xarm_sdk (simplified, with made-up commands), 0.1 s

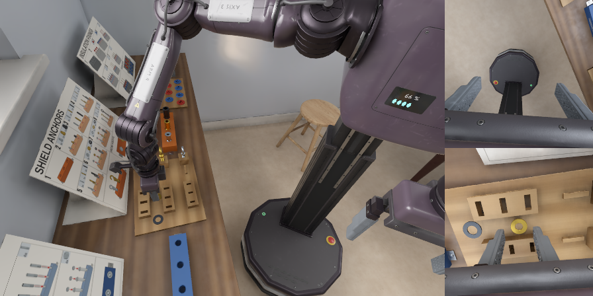R 293 -558 50, 0 0 -100, -82 -58 0, 41. L 375 -19 385, 0 0 -100, 0 -100 0, 110. Base. Camera 593 -226 730, -63 -22 -75, -39 92 5
right.set_servo_cartesian([293.2, -558.2, 50.5, -180.0, -0.2, -54.6])
right.set_gripper_position(321)
left.set_servo_cartesian([375.2, -19.1, 384.8, -179.9, 0.1, 0.0])
left.set_gripper_position(850)
base.move(0.0, 0.0, 0.0)

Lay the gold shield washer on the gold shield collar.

right.set_servo_cartesian([292.9, -558.5, 41.8, -180.0, -0.2, -54.7])
left.set_servo_cartesian([375.0, -19.1, 384.8, -179.9, 0.1, 0.0])
